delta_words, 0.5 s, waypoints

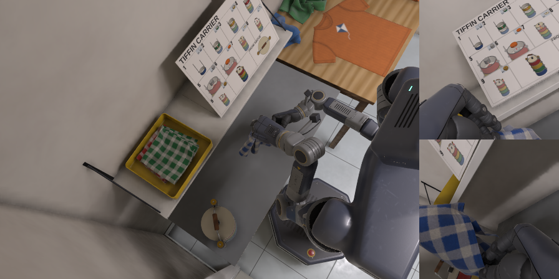R 108 1202 442, -38 -4 -92, -91 21 37, 0, tips 15 42 126, 25 52 126, 8 53 126, -10 43 56, -22 42 51. L 46 1018 411, -22 91 34, 77 38 -52, 0, tips 15 -37 125, 24 -49 125, 3 -47 124, -11 -43 56, -22 -42 51. Base. Camera 1484, -12 93 34, 99 13 0

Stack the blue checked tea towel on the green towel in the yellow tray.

R right 37 up 70 away 52 tipaway 31 ccw 1 tipleft 7t503525490i496488496m497489494r500500500l501499501 L right 0t503477490i496511496m502508495r500500500l500500500 B500500500
